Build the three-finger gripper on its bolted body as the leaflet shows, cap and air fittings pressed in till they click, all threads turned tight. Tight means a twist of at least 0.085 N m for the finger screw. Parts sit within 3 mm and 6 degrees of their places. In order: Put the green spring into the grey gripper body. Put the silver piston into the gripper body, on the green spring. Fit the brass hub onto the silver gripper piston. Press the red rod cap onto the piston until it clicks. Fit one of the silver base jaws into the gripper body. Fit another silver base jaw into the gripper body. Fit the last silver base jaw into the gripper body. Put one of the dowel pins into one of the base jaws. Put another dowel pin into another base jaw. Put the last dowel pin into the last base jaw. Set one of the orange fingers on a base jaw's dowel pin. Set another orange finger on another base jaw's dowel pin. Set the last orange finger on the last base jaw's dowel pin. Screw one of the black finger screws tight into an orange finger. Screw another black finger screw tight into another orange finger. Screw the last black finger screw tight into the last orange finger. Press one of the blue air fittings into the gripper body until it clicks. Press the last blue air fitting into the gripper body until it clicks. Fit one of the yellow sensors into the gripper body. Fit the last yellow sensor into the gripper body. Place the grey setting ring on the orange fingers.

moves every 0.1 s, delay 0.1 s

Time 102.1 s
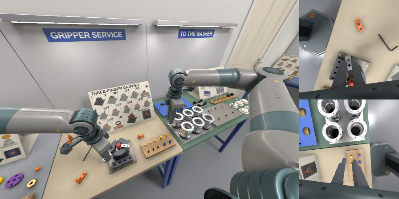C534 R530607357499600500516500401022e614539346 L447627314503600504419500558016e368537285

L500499499
L501499498
hold
L501498499
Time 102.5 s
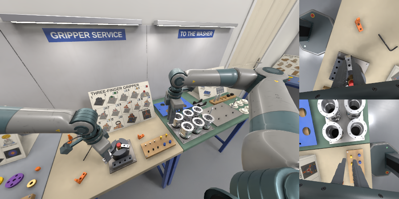C534 R530607357499600500516500401022e614539346 L447627315502600504419500558016e368537285

L501497501
L502496503
L503496505
L504496507
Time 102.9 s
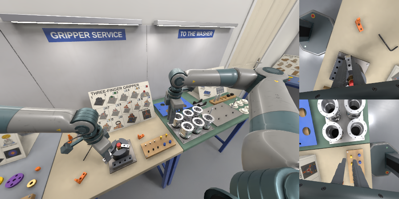C534 R530607357499600500516500401022e614539346 L448627314502600503419500558016e369537286

L506496508
L500499499500500500500
hold
hold
